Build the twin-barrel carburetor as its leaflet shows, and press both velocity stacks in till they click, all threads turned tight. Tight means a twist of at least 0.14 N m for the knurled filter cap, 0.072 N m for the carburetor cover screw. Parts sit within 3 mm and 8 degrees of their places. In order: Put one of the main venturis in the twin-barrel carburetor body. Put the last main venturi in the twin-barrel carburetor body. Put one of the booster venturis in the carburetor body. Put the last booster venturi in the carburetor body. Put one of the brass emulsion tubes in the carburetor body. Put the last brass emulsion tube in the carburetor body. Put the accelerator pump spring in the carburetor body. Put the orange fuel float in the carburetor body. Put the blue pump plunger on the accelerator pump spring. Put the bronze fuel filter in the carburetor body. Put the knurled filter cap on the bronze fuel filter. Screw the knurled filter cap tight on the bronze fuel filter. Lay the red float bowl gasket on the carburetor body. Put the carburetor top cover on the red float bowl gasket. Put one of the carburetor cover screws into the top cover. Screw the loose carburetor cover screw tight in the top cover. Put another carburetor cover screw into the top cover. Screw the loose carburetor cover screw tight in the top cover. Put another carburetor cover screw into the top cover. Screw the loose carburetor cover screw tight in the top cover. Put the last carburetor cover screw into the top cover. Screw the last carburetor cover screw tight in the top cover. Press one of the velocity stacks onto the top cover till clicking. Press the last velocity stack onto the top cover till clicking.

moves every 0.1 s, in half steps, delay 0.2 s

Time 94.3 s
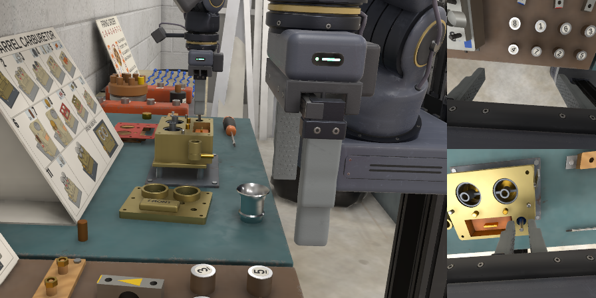C517 R490559499500600500498500600020e520435530 L516538333500600500497500600110e548436391

R503466501
R496460484499492503500
R482472456500478504500
R470488428500472504500
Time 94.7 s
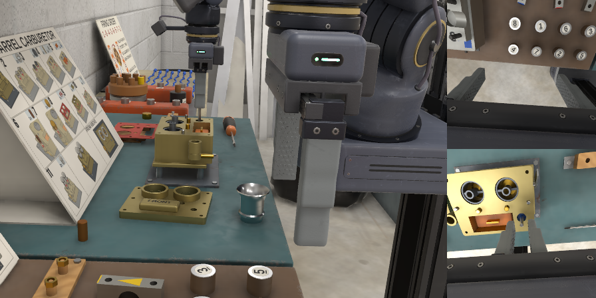C517 R490554497500600500496500600020e523433532 L516538334500600500497500600110e548436391

R466504412500472504500
R463510407499474503500
R463514405499478503500
R463518407497482503500
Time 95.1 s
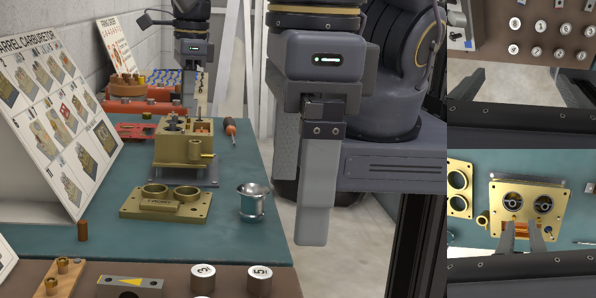C517 R482554479497600500475500597020e517437521 L516538333500600500497500600110e548436391

R463520407498482505500
R463520407498482505500
R463522405497482503500
R463524407497482503500
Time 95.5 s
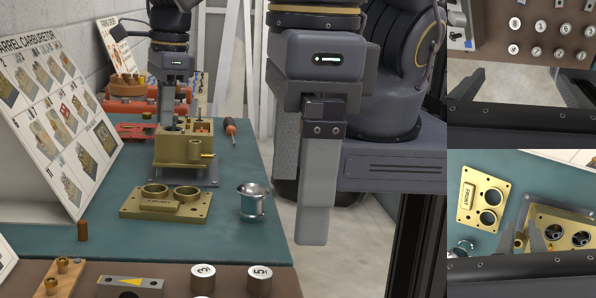C517 R474558458495600498462499592020e509446507 L516538333500600500497500600110e548436391

R463524407497482503500
R463524407497482503500
R463526407497480503500
R466526408497480503500
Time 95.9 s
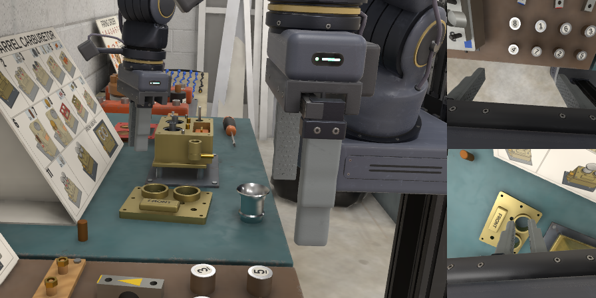C517 R465564437494600496449500586020e503460494 L516538333500600500497500600110e548436391

R467526416497480503500
R472524427497480503500
R475522435497480503500
R479518448497482503500
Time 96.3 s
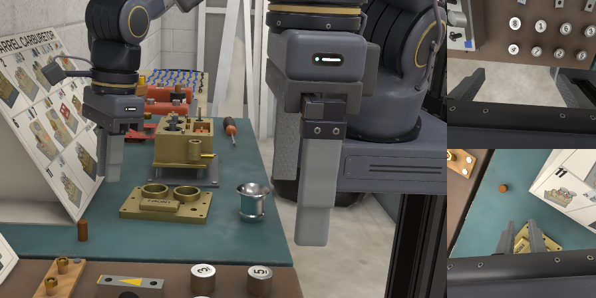C517 R458570418493600494436500577020e500478482 L516538333500600500497500600110e548436391

R485518459497484503500
R491514473497490503500
R496504491
R500498500
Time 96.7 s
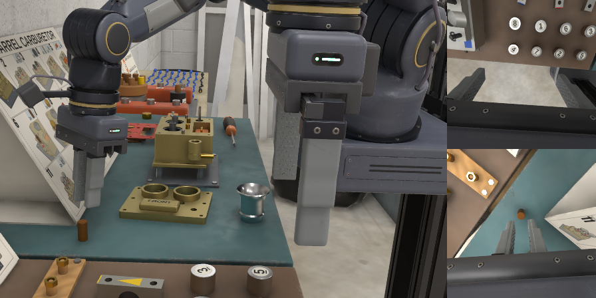C517 R454574408492599492428500569020e501491475 L516538333500600500497500600110e548436391

hold
hold
R499516503500500500509
R497532503
R500534504
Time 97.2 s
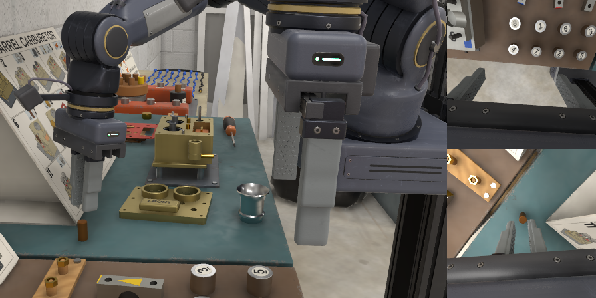C517 R454574408492599491428500569020e501493475 L516538333500600500497500600110e548436391

R501522502
R502512504
hold
hold
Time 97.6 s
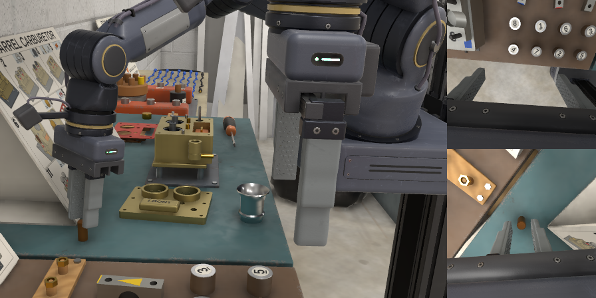C517 R453581408492599492428500569029e500497474 L516538333500600500497500600110e548436391

R503498501
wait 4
R501498502498500501472
hold
hold
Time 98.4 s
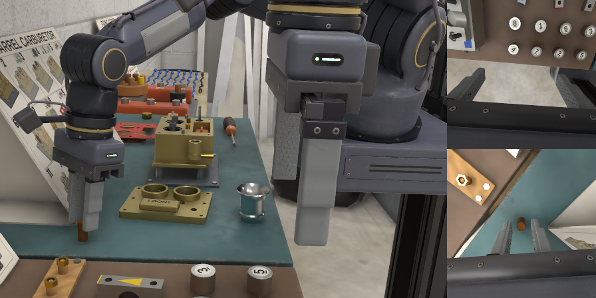C517 R453581408492599491428500569029e500496474 L516538333500600500497500600110e548436391

R503498503
hold
hold
R503496503
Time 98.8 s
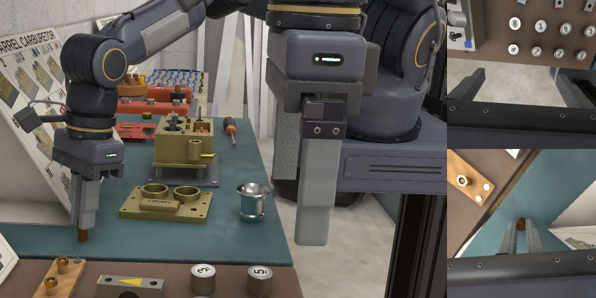C517 R453581408492599491428500569013e500496474 L516538333500600500497500600110e548436391

R509486511
R514472522
R522466538
R535466553
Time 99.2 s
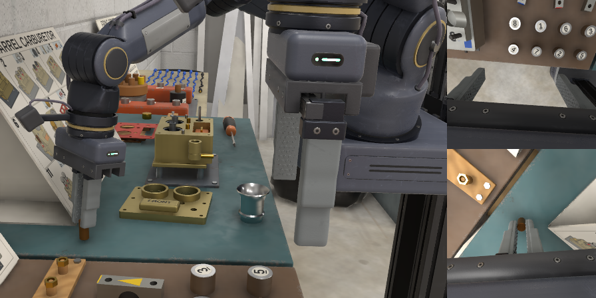C517 R454580409492599491428500569013e500490476 L516538333500600500497500600110e548436391

R545462568502500499500
R551460576
R553460582
R554462584
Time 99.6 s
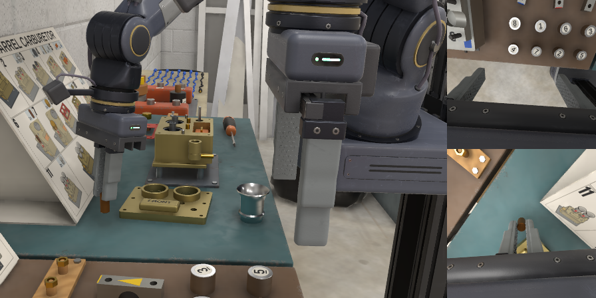C517 R462572421491599491428500569013e501470486 L516538333500600500497500600110e548436391

R555462585e518426564
R555462585e522434564
R553464582
R552468578
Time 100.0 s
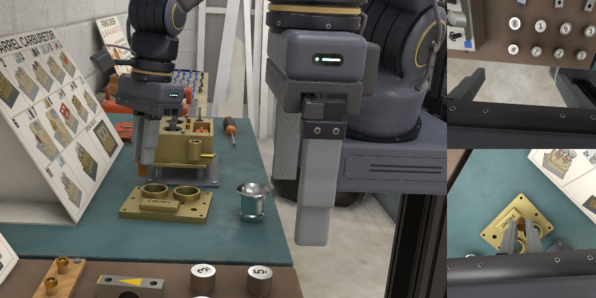C517 R473564439491599491428500569013e506453500 L516538333500600500497500600110e548436391

R548472573
R542476565
R536482555
R531486548
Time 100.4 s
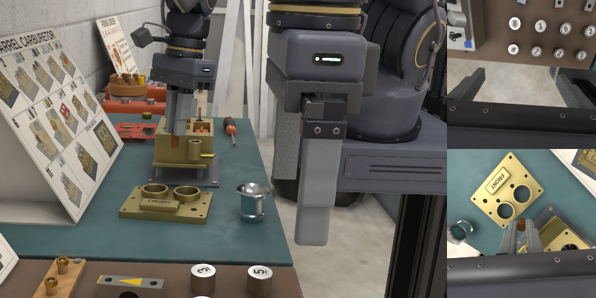C517 R484557456491599491428500569013e513442512 L516538333500600500497500600110e548436391

R522496532
R516504522
hold
hold
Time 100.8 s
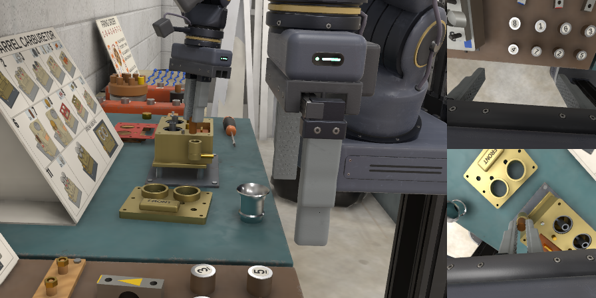C517 R490555464492599492428500569013e516438517 L516538333500600500497500600110e548436391

R501500502
hold
hold
R503508501
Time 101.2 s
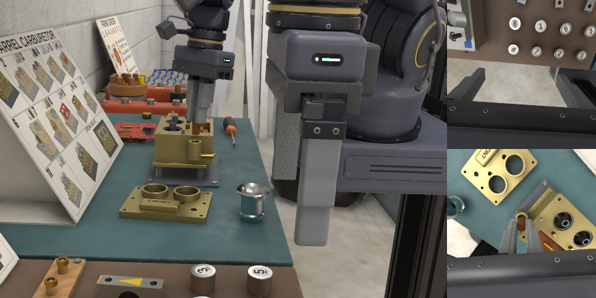C517 R490556465492599492428500569013e516438517 L516538333500600500497500600110e548436391

R503516501
R501512502
R501504502
hold
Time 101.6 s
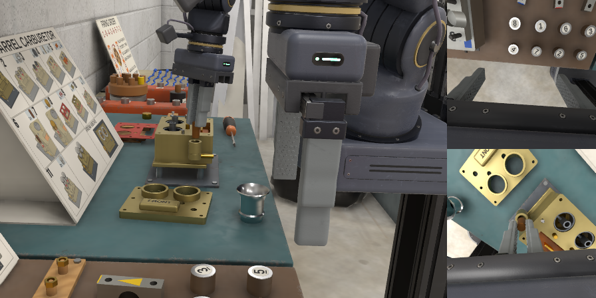C517 R490558465492599492428500569013e515439515 L516538333500600500497500600110e548436391

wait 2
R501500502
R501502502
R501504502
R503504501
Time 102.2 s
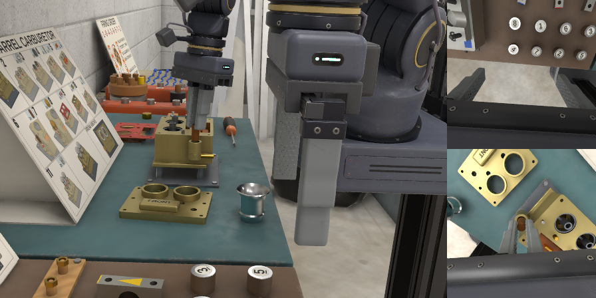C517 R490559465492599492428500569013e515440515 L516538333500600500497500600110e548436391

R503504501
hold
R502500504
hold
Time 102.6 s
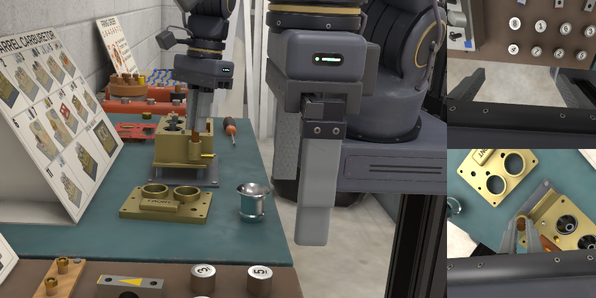C517 R490560465492599492428500569013e515440514 L516538333500600500497500600110e548436391

hold
R503506501
R503512501
R501512502
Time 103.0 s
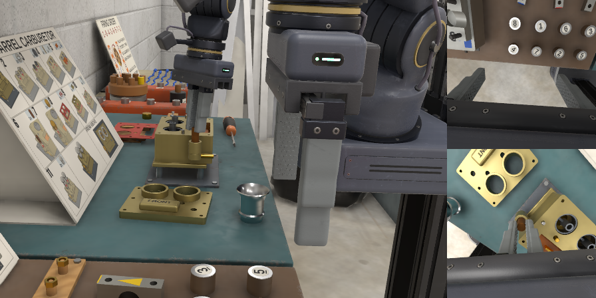C517 R490561465492599492428500569013e514440514 L516538333500600500497500600110e548436391

R501510502
hold
hold
hold
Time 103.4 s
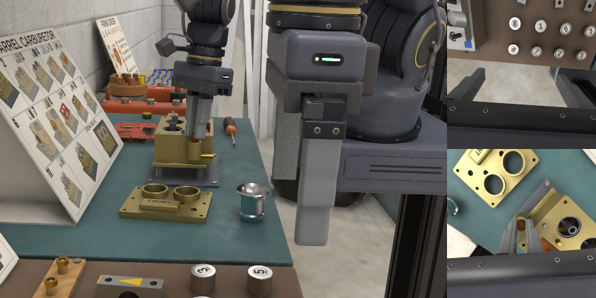C517 R490563465492599492428500569013e514441512 L516538333500600500497500600110e548436391

R503500501500500500519
hold
hold
hold
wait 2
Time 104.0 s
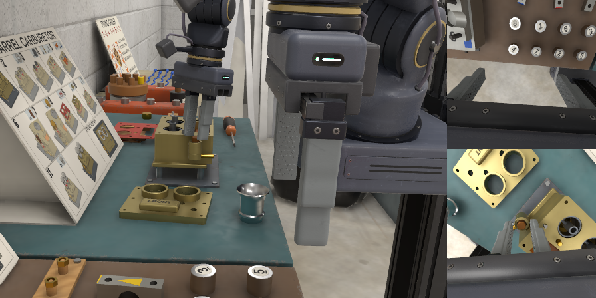C517 R490563465492599492428500569032e513441512 L516538333500600500497500600110e548436391

R502486504
R500466506
R496458526500504500500
R485462554501512497500
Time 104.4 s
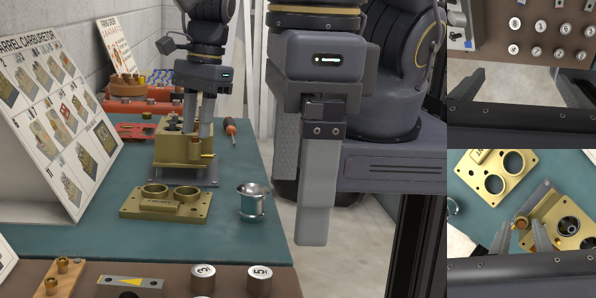C517 R490560465492599492428500569032e515440515 L516538333500600500497500600110e548436391

R477474579503516497500
R472488594503514497500
R469498602501514497500
R469504604502512499500
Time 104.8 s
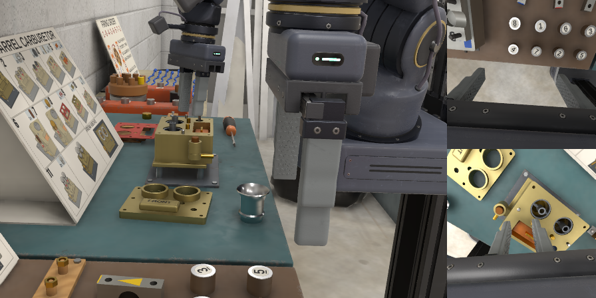C517 R485554481493600494435500576032e517436528 L516538334500600500497500600110e548436391

R470508601502510499500
R470512601502510499500
R469514602502510499500
R469514602502510499500
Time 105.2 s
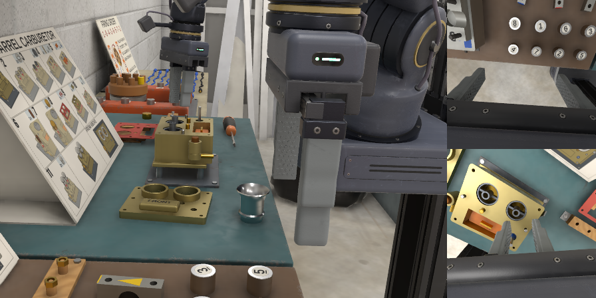C517 R478556503494600495442500581032e517437540 L516538333500600500497500600110e548436391

R469514602502508499500
R470518601501508497500
R470518601501510497500
R470518599502510499500
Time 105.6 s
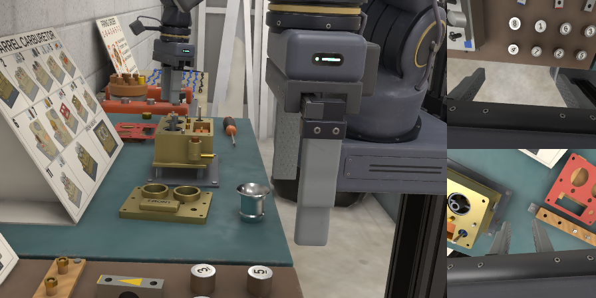C517 R471560525495600496447501585032e516439551 L516538333500600500497500600110e548436391

R470520601502508499500
R471522597502508499500
R468522600502510499500
R471522597502508499500
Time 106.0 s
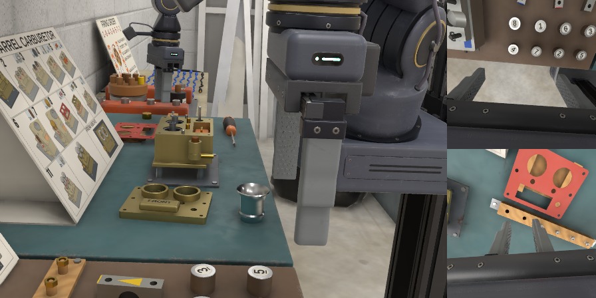C517 R464564547496600497453500588032e514444560 L516538334500600500497500600110e548436391

R472522598502510499500
R470524601501510497500
R471524597502510499500
R472524590502512499500
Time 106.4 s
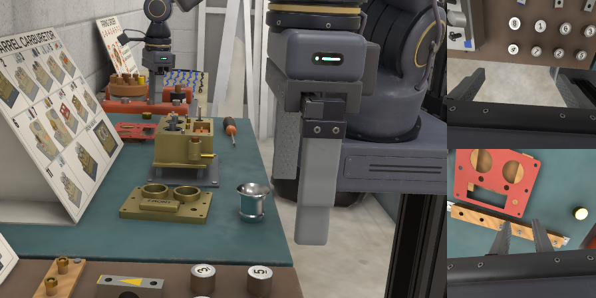C517 R457569569498600498460501591032e510452568 L516538334500600500497500600110e548436391

R477522579502512499500
R480520567501510497500
R484518556501510497500
R489518546502508499500
